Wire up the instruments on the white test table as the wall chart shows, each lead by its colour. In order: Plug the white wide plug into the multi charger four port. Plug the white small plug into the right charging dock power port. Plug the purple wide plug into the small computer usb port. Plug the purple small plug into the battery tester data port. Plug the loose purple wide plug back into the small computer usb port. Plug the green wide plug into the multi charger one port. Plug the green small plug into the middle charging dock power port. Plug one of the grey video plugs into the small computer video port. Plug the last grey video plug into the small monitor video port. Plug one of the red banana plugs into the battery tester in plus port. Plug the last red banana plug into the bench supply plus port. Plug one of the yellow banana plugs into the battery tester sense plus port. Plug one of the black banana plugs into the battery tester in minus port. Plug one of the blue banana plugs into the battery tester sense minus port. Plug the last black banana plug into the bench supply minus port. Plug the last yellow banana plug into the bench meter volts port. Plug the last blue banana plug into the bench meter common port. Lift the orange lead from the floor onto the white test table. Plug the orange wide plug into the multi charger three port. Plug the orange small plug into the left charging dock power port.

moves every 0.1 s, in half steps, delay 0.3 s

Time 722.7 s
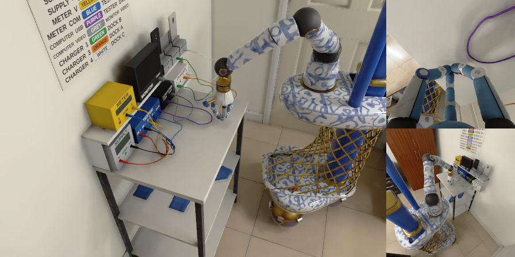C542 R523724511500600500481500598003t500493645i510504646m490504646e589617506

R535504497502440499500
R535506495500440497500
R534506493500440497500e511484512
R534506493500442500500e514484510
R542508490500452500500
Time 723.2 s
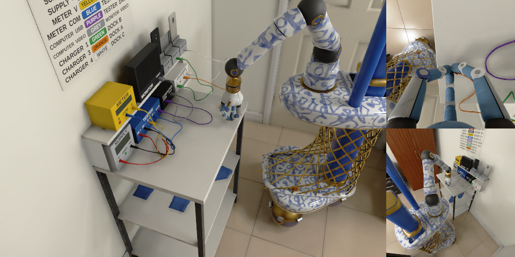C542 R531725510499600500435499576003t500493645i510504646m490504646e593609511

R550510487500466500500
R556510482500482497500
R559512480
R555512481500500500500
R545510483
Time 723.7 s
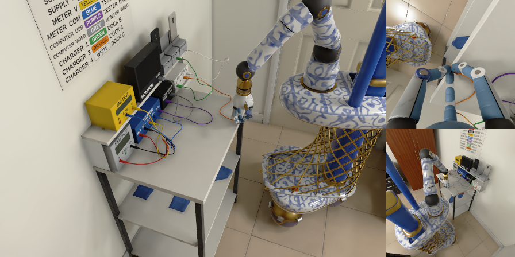C542 R543727507499600500407499538003t500493645i510504646m490504646e597605514

R532506487
R521504492
hold
hold
R500500500
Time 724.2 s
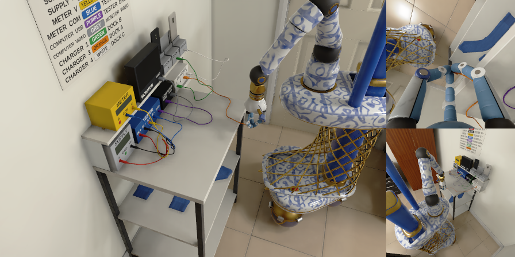C542 R555730503499600500407499537003t500493645i510504646m490504646e603602513

hold
hold
hold
hold
hold
hold
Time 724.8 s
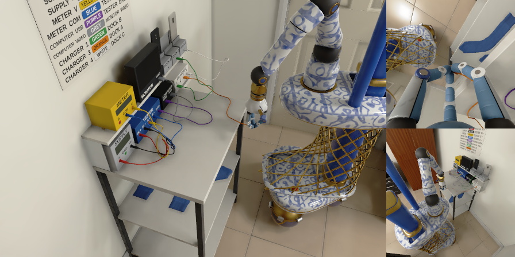C542 R556730503500600500407500537003t500493645i510504646m490504646e604602513

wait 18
Rt500499500i495499498m505499498
R500498500501502502500t500495501i500502499m500502499
R499498498504504502500t500489502i505505501m495505501
R497496500505504504500t500488502i507506501m492506501
R494496499509508509500t500492501i507505501
R492494499514512512500
R489490495520516518500i502501500
R487490495524520520500
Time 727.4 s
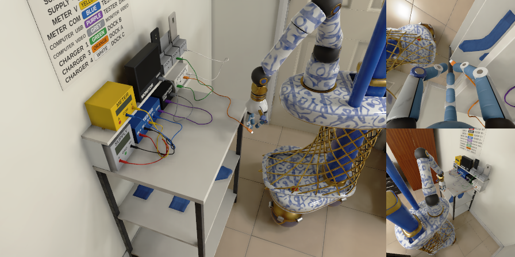C542 R555730503498600502408497539017t500483646i514508646m486508646e605603511

R485490496525520522500
R485490496522518521500
R490492497513512515500
hold
hold
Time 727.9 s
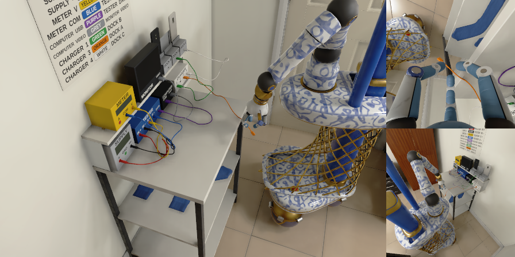C542 R552728503485597521417477550025t500479647i518510646m482510646e616608499

hold
hold
hold
hold
hold
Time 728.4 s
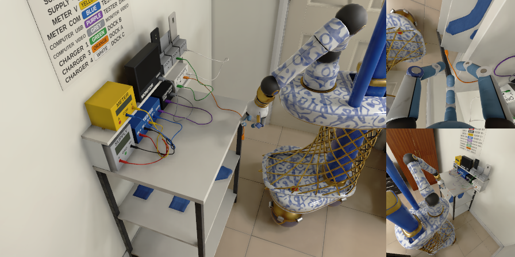C542 R551727503480594527421468553025t500479647i518510646m482510646e621611494

hold
hold
hold
hold
hold
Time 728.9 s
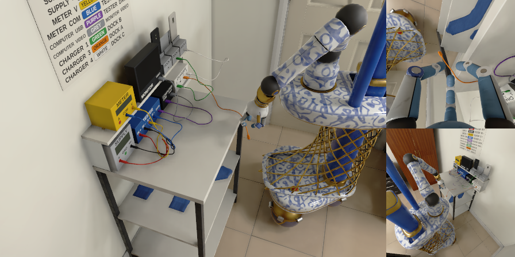C542 R551727503480594527421468553025t500479647i518510646m482510646e621611494

hold
hold
hold
hold
hold
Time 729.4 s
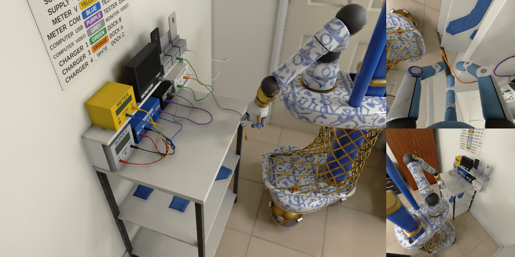C542 R551727503480594527421468553025t500479647i518510646m482510646e621611494

hold
hold
hold
hold
hold
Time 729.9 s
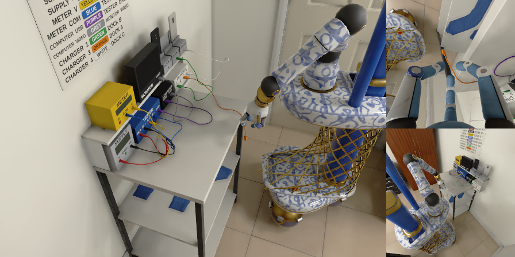C542 R551727503480594527421468553025t500479647i518510646m482510646e621611494

hold
hold
R504504502502498499500
R511510505503492500500
R518520512508478504500
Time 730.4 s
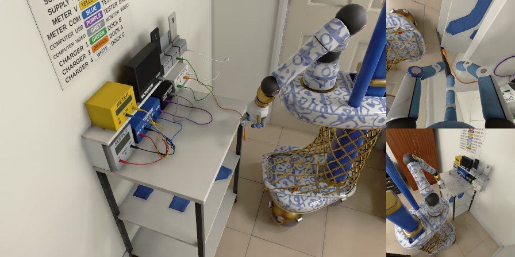C542 R551727503480594527421468553025t500479647i518510646m482510646e621611494

R524526517512466506500
R525530519513458508500
R524532520513456508500
R521534519513456508500
R519534521514458510500
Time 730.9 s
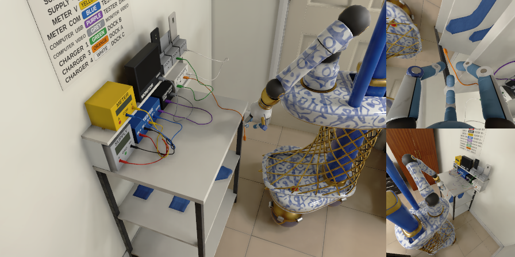C542 R554730505474592529415464539025t500479647i518510646m482510646e624612493

R518534522516458508500
R515534521515458507500
R512532521511466505500
R508526519506476505500
R505520514502486503500
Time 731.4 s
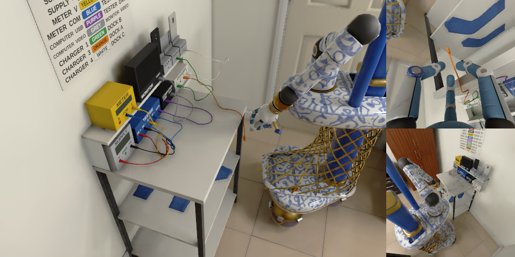C542 R559739510456586526411455499025t500479647i518510646m482510646e630618487

R502512510
R501506504
R501502502
hold
hold
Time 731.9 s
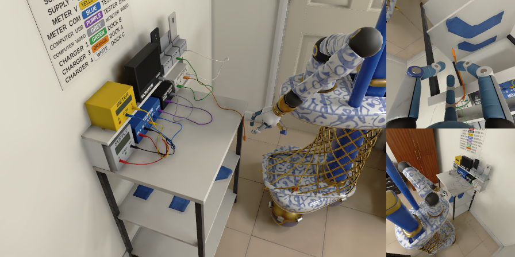C542 R560746514449583522414452479025t500479647i518510646m482510646e631625482

R497504502495500496500
R491510504487500492500
R486518508478498489500
R484522509471496486500
R481524508467496484500
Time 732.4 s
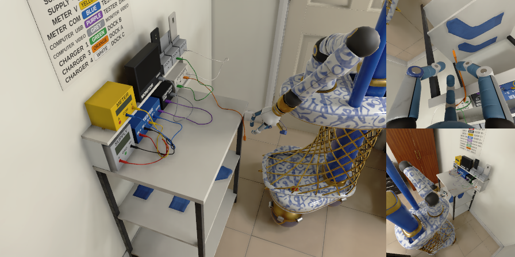C542 R560746514449584521414453480025t500479647i518510646m482510646e629625482

R480524507467498484500
R481522504476498487500
R482522503487498492500
R482524503
R482526503497500500500
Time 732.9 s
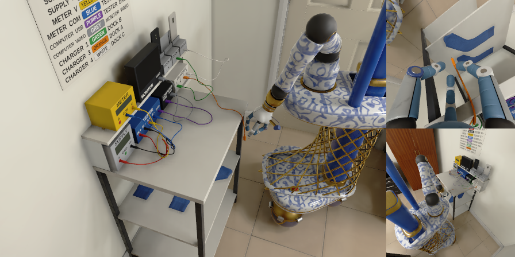C542 R555753516460592497409460490025t500479647i518510646m482510646e599619496

R486522500
R488518501
R491510501
R496506501
hold
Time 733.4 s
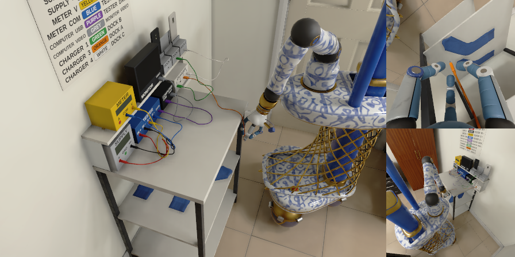C542 R551759516462592493408461491025t500479647i518510646m482510646e589623500

hold
R500500500
hold
Rt500503500i498499500m502499500
R496502501t500505500i496498500m504498500
R491502501t500505500m504498500
Rt500505500i496498500m504498500
Rt500505500i496497500m504498500
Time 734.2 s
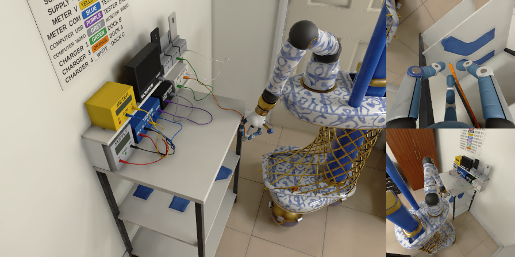C542 R550760516462592493408461491024t500480647i518510646m482510646e587625499

R500500500t500505500i496497500m504497500
Rt500505500i496497500m504497500
Rt500501500i499500500m505497500
Rt500501499i498499499m502500499
Rt500505498i494496497m505498497
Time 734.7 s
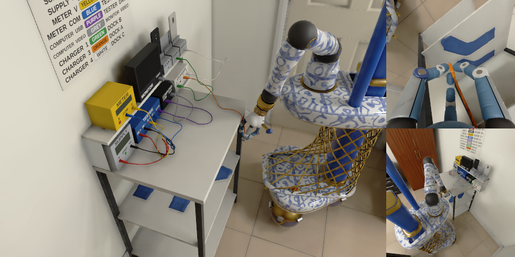C542 R549761516462592493408461491010t500488647i512507647m488507647e586625500

Rt500506497i492495495m506497496
hold
Ri493495496
Rt500505498m503498498
Ri495494497
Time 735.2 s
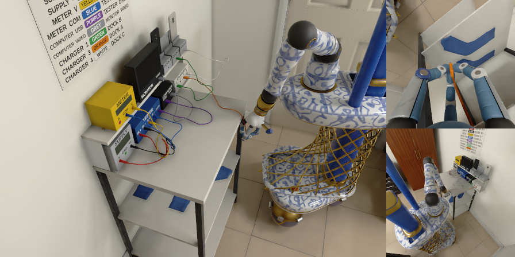C542 R549761516462592493408461491004t500491646i510507647m492505646e586625500

hold
Rt500507496i493492495m505497497
R506494498t500513493i485488490m512493493
R514486495t500520488i477483482m520488485
R521466492t500520488i476483481m521488485
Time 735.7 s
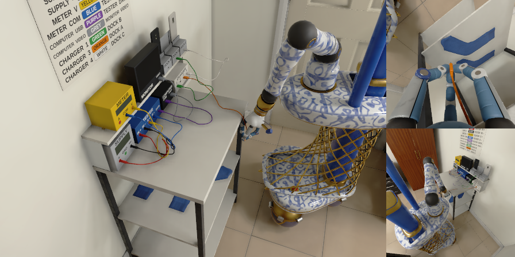C542 R549761516462592493408461491003t500491646i509507646m493504645e586625500

R525446494t500520487m519489485
R522434497i477483481m519490486
R516434498502500499500i476484481m521489483
R509450499509500491500
R506470501516500484500
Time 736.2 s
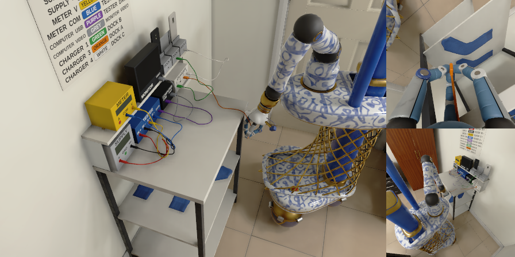C542 R553754515462592493408461491000t500492646i508506646m495503644e592618501

R508476501522498479500
R513470501524492478500
R516454506528484480500
R514440510532474483500
R506426515536460489500
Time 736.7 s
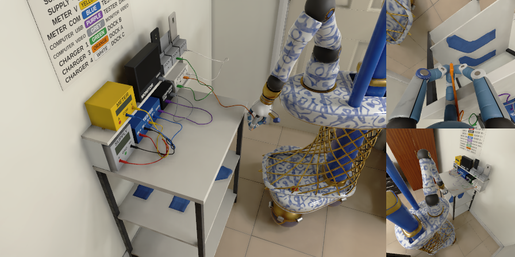C542 R556742515470596502405471487000t500492646i507507646m495502644e600605511

R492416520540448494500e544464542
R471416525542442500500
R450424530543442506500
R436436531545444512500
R427446532546448514500
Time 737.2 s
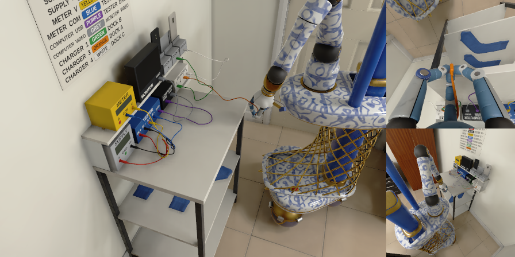C542 R559725519478595523412490454000t500492646i506508645m495502644e610596522

R420454532548452515500
R414460531547456518500
R413464529547460518500
R414466531548464515500
R415468533548466515500
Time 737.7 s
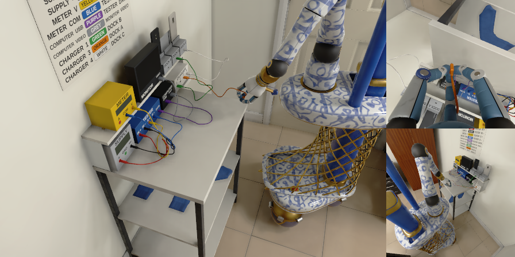C542 R544710527457581539440507420000t500492646i506508645m495502644e614594523

R413470532546466514500
R413472532546468514500e471540452
R414472534544472513500e466544455
R413472532541472513500e457544464
R411476533540472511500e450544474
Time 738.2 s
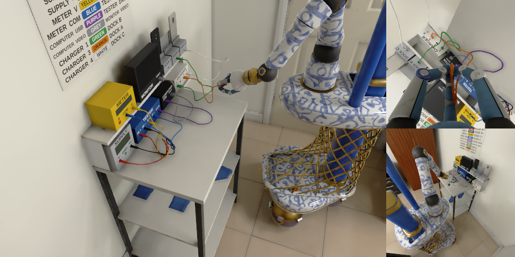C542 R518699536431552550468539414000t500492646i506508645m494502644e609600513

R411478533537474511500
R411480533535474512500
R414484534535472512500
R417488534536470509500
R427492532532472507500e439544514
